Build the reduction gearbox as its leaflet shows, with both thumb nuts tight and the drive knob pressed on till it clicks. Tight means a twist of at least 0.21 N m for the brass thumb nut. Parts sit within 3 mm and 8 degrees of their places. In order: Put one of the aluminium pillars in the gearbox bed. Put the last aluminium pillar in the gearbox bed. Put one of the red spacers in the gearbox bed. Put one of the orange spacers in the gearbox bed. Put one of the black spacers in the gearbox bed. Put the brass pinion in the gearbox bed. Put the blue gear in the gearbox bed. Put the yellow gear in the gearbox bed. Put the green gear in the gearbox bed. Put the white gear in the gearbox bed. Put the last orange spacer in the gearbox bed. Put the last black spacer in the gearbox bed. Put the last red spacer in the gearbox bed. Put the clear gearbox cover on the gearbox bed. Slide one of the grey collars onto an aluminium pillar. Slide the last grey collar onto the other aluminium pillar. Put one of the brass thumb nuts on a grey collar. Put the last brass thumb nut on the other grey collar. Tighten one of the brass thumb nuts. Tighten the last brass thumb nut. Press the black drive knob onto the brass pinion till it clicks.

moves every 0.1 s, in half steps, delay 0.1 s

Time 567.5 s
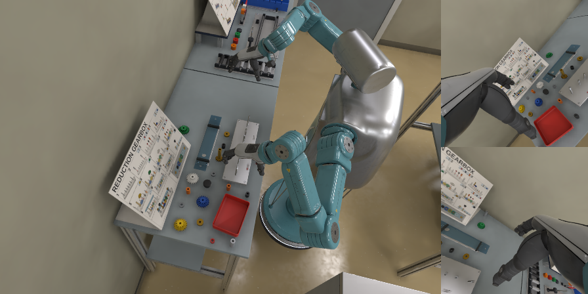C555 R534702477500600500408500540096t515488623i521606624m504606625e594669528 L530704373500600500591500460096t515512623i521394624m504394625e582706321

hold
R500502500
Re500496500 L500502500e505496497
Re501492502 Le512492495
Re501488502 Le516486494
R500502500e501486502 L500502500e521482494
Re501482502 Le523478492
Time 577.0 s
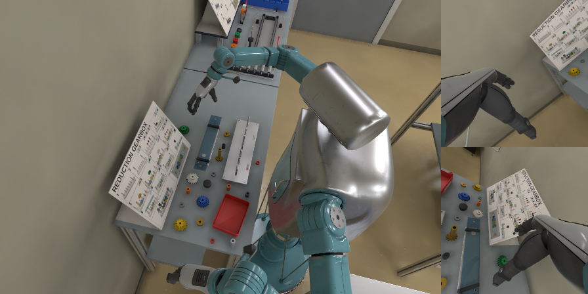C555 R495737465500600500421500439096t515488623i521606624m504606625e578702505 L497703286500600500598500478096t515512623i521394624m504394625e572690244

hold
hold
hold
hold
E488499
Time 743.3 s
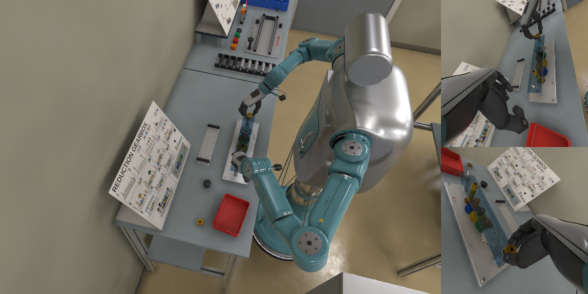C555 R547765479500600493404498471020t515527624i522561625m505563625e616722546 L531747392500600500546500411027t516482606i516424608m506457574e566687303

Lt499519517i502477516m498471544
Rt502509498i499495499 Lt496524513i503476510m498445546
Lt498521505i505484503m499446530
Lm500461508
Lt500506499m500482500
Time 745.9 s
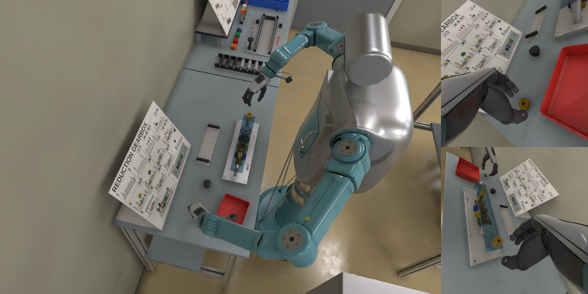C555 R552751489500600498414499449040t515519624i521574626m505574625e621707555 L495782356500600500560500420044t515482624i522424625m504423625e562697308

R513482530504480499500
R506490517
R501496506500496500500
hold
hold
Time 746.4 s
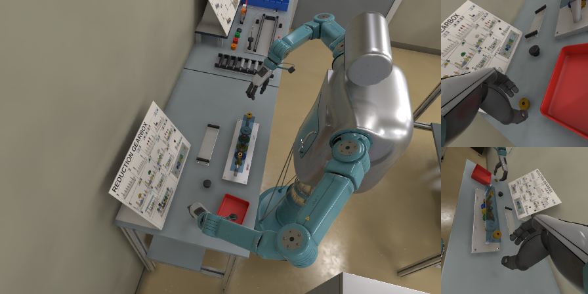C555 R554747494499600500421499439040t515519624i521574626m505574625e626698558 L495782356500600500560500420044t515482624i522423625m504423625e562697308

hold
hold
R502502500
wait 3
L500512502t500495500i500504500m500505500
L501524504
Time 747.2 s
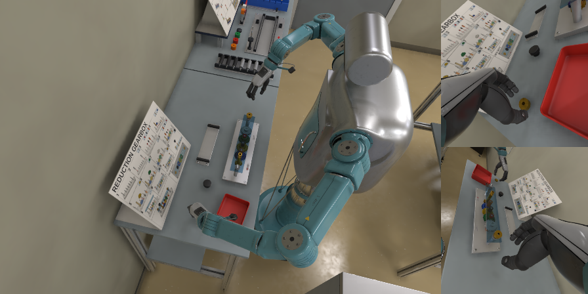C555 R554747494500600500421500439040t515519624i521574626m505574625e627698558 L495782356500600500560500420044t515482624i522423625m504423625e562697308

L501528504i500504500m500505500
L500526500t500496500i500504500m500505500
L502516500i500504500m500505500
L502508500t500497500i500504500m500505500
Lt500497500i500504500m500505500
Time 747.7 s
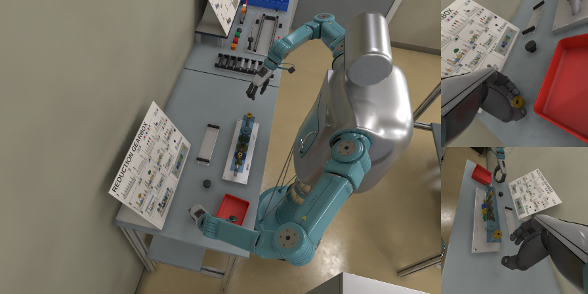C555 R554747494500600500421500439040t515519624i521574626m505574625e627698558 L495788357500600500560500420030t515476624i521430625m504432625e561700310

Lt500496500i500504500m500505500
Li500504500m500505500
Lt500496500i500504500m500505500
Lt500501500i500504500m500499500
L500498500i500504500
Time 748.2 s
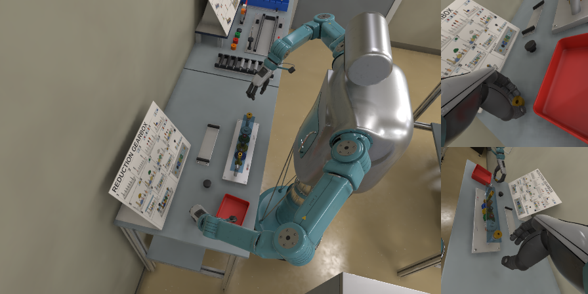C555 R554747494499600500421500439040t515519624i521574626m505574625e627698558 L495788357500600500560500420022t516473625i521436625m504437626e561700310

L500486502t500498500i499500500m500502499
L506468509t500493499i499501499m500504499
L522456532500496500500t500490498i499503499m500505499
L540452559500492500500t500492498i500504499
L552456577500490500500t500494498i500504499m500503499
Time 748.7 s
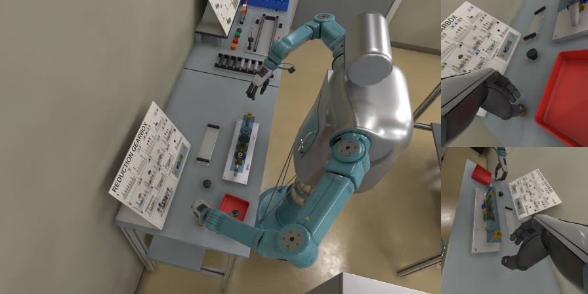C555 R554747494500600500421500439040t515519624i521574626m505574625e627698558 L498781361500600499562500421013t515467623i521439625m504440625e562697308

L558460583502488500500t500500501i501501501m500503501
L558462585502486500500i500501501m500503501
L556462586500486500500t500501502i500501501m500503501
L554462586500488500500t500498501i500504500m500505500e483510514
L538474559500492500500t500496500i500504500m500505500
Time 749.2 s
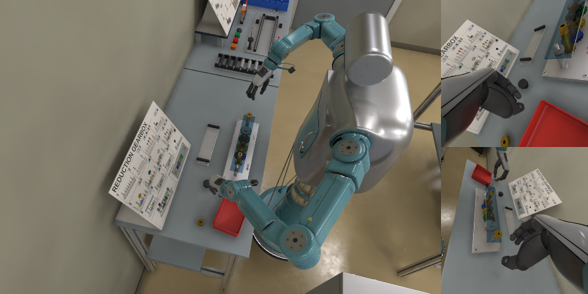C555 R554747494500600500421500439040t515519624i521574626m505574625e627698558 L513770383500600499570500428008t515466624i521442625m504444625e563695307

L515488523502496500500t500495500i500505500m500505500
Lt500495500i500505500
Lt500496500i500505500
L500502500t500496500
Lt500497499i500502499m500501499
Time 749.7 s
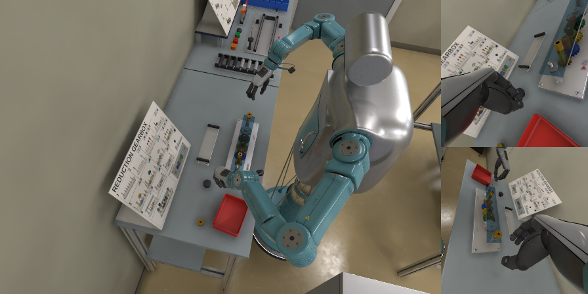C555 R554747494499600500421500439040t515519624i521574626m505574625e627698558 L517768389500600500572500430000t515460625i521448626m504450625e561696308

Lt500493498i500505498m500502499
L496502493t500496498i500502499m500500499
L487508480500502500500t500507500i500491501m500490501
L475518461500506500500t500520501i501482501m500479501
L460526439500508500500t500524501i500480501m500475501
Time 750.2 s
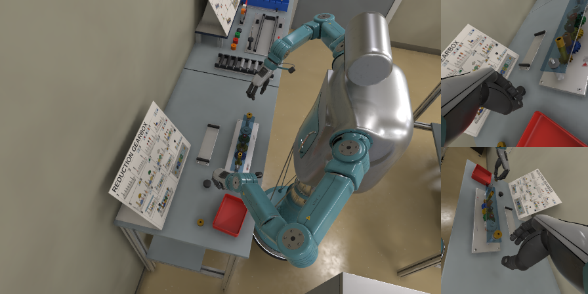C555 R554747494499600500421500439040t515519624i521574626m505574625e627698558 L515769386500600500571500429001t515461624i521445626m504446625e561695308

L450532423500510500500t500518500i500482499m500483500
L449536417500512500500m500491499
L447536418500512500500
L447536418500510500500
L454530430500508502500
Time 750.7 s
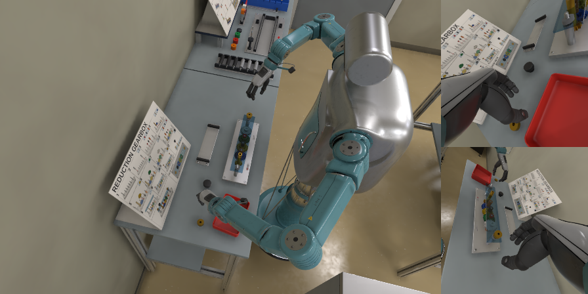C555 R554747494499600500421500439040t515519624i521574626m505574625e627698558 L502778366500600500564500423043t515482624i522424625m504424625e563693306

L468522450500506502500
L482512473498506500500
hold
L498500498
hold
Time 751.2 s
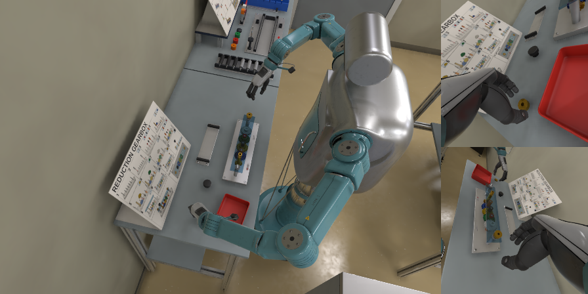C555 R554747494499600500421500439040t515519624i521574626m505574625e627698558 L496782357500600500560500420044t515482624i522424625m504424625e562696308

hold
hold
L500512500t500496500i500502500m500502500
L500524500t500494500i500504500m500504500
L500528500i500504500
L500524500t500495500i500504500m500504500
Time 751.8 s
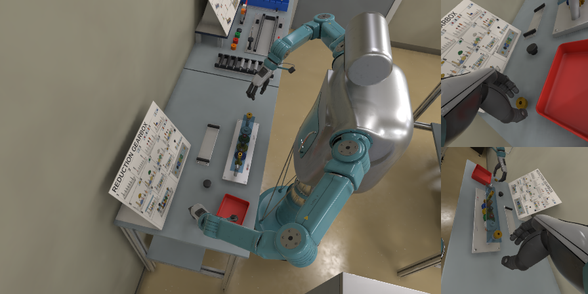C555 R554747494499600500421500439040t515519624i521574626m505574625e627698558 L496785356500600500560500420037t515479624i521426625m504426625e561697308

L498516500t500496500i500504500m500504500
Lt500496500i500504500m500504500
L500502500t500496500i500504500m500504500
Lt500496500i500504500m500504500
Lt500496500i500504500m500504500
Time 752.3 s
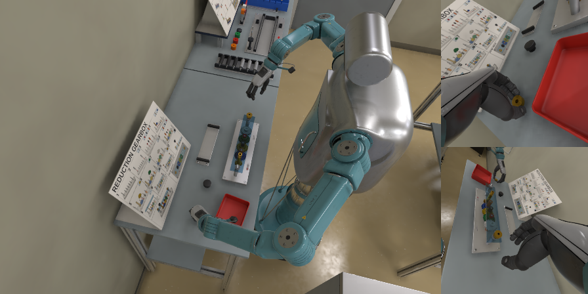C555 R554747494499600500421500439040t515519624i521574626m505574625e627698558 L496788356500600500560500420026t515473624i521432625m504432625e561700310

Lt500496500i500504500m500504500
Lt500501500i500499500m500504500
L500498500t500497499i499501500m500499500
L500484502t500493498i499503499m500500499
L506468509t500489497i499506499m500501499
L522456534500496500500t500493498i500504499
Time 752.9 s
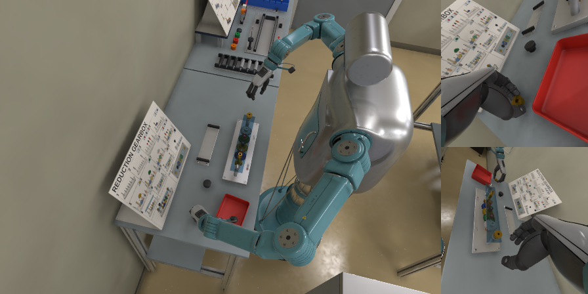C555 R554747494500600500421500439040t515519624i521574626m505574625e627698558 L496787357500600500560500420022t515471624i521434625m504434625e561699309

L540452559500490500500i500505499e505460487
L552454577502488500500m500503499
L556458584502488500500t501493498i500506498m500504499
L556462586500488498500t501491498
L554462586500488500500
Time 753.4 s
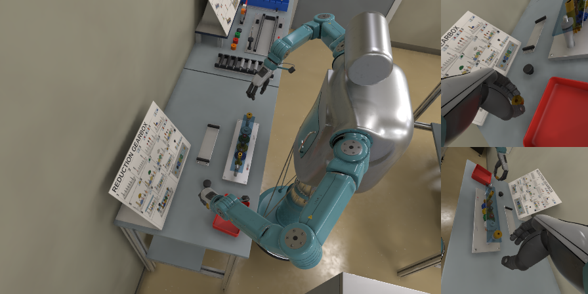C555 R554747494500600500421500439040t515519624i521574626m505574625e627698558 L506775372500600500566500425021t515470624i521435625m504434625e563692306

L554462586502488500500
L556462586502488500500
L556462586500488500500
L554462586500488500500e458522540
L554464584500488500500e450522552
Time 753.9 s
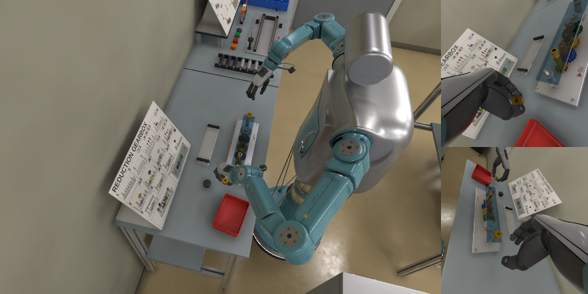C555 R554747494500600500421500439040t515519624i521574626m505574625e627698558 L521765394500600500574500432020t515470624i521435625m504435625e558696310

L550468577500488500500
L535488554
L521512530500496498500
hold
L503506503
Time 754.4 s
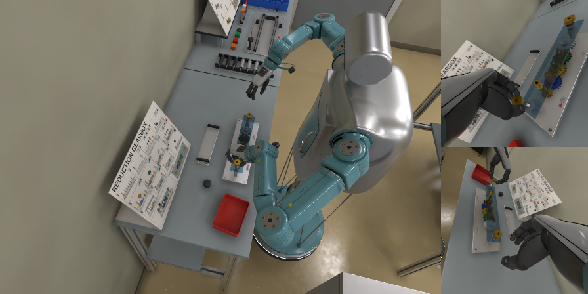C555 R554747494499600500421500439040t515519624i521574626m505574625e627698558 L531761411500600500579500439020t515470624i521435625m504435625e549703322

hold
hold
L502506498503500503500
L503510497505500505500
L503510497505500503500
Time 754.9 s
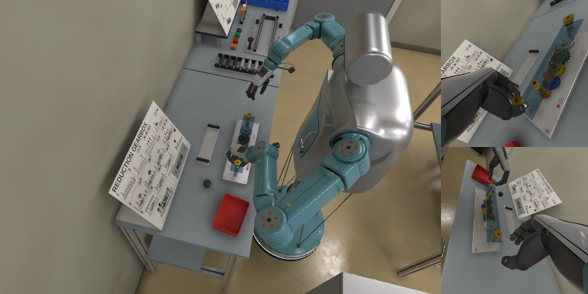C555 R554747494500600500421500439040t515519624i521574626m505574625e627698558 L532762411499600501579502439020t515470624i521435625m504435625e549704323

L502506500
L500506500
L500508500
L500508500
L500508500
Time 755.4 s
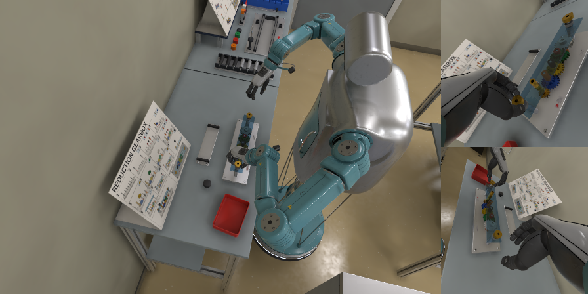C555 R554747494500600500421500439040t515519624i521574626m505574625e627698558 L532764411498600503579503439020t515470624i521435625m504435625e550705322

L500508500
L500508500
hold
hold
R495506489500490500500t500499500i500501500m500502500 Lt501493498i500504499
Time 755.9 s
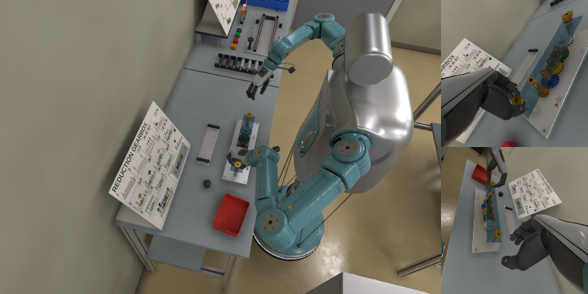C555 R554747494499600500421500439040t515519624i521574626m505574625e627698558 L532766411498600503579503439020t515470624i521435625m504435625e551706322

R489512478500480500500 L500502500500502500500t500498500i500501500m500501500
R484518467500472500500 Lt500501500i500499500m500499500
R483522463500468500500 Lt500501500m500498500
R483524459500466500500 Lt500502500i500498500m500498500
R481522461500466500500 L500500500t500502500i500497500m500497500
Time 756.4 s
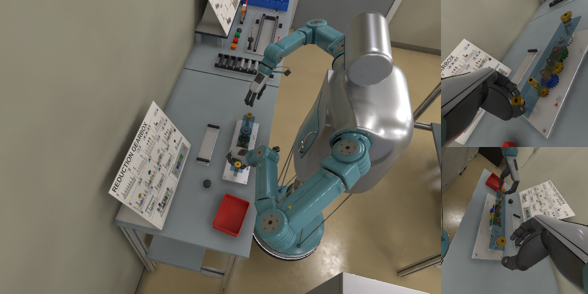C555 R551751487500600500436500424042t515519624i521575626m504576625e620704555 L532766411498600503579503438023t515471624i521434625m504433625e551706322

R484522465500466500500 L500496500t500507500i500494500m500494500
R487522470500468500500 L500492500t500509500i500492500m500493500
R491528479500480500500 L500478500i500494500m500494500
R493528487 L500466500500498500500
R497520495 L500468500500488500500t500502500
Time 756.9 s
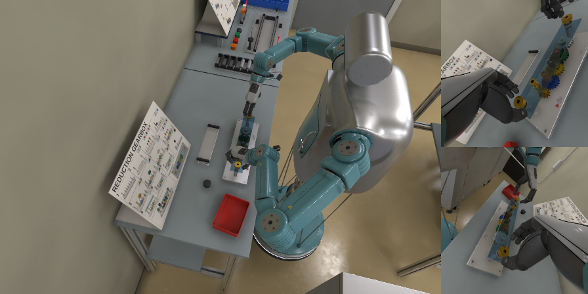C555 R548758479500600500456500410042t515519624i521575626m504576625e609712550 L532763411498600503579504438040t515480624i522425625m504425625e551705321

L500478500500478498500
L498488500498470498500e483508524
L498498500498464498500e482514531
L498504500498464498500
L498508500498464498500
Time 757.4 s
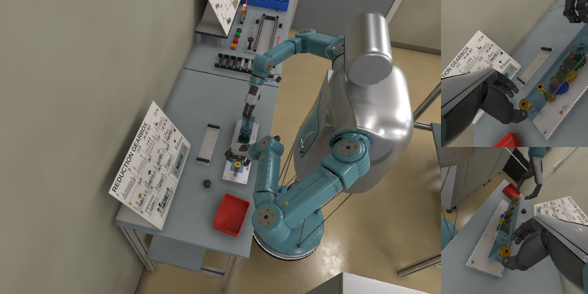C555 R547760479500600500456500410042t515519624i521575626m504576625e609713549 L532759411499600502591502459042t515481624i522425625m504425625e548706326

L498508500498468498500
L498504500500474498500
L498502500500484500500
L500502500
hold
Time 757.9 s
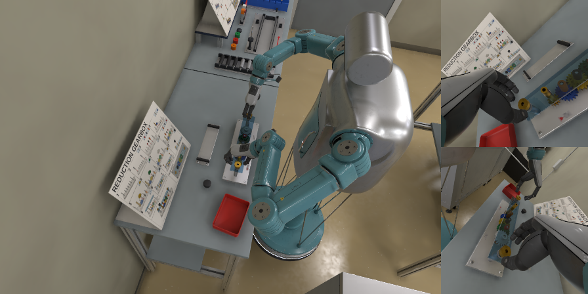C555 R547760479500600500456500410042t515519624i521575626m504576625e609713549 L531760411499600501598501481042t515481624i522425625m504425625e546711333

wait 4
R500498498
hold
hold
hold
R500510502500484500500t501505500i500495500m500495500 L500510500500486498500t500495500i500504500m500505500
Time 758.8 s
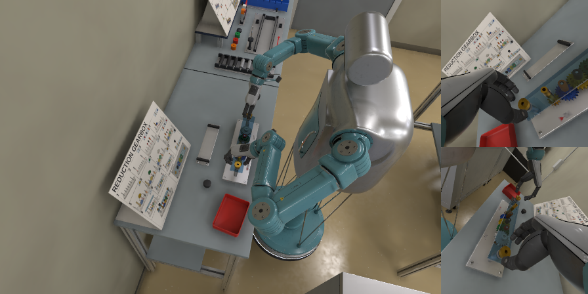C555 R547760479500600500456500410042t515519624i521575626m504576625e609713549 L532760411499600501598501481042t515481624i522425625m504425625e546711333

R500522502500470500500 L500520500500472498500
R500526502500464498500m500495500 L498524502498466498500m500505500e494526536
R500522502500462500500t500504499i500497499m500499499 L498522502498464500500m500501500e494524536
R500514500500464500500t500508499i500494499m500498500 L500514500500466500500t501491498i499505499m500502499
R500508500500464500500t499500500i500499500m500499500 L502508500500472500500t500499500i499500500m500501500
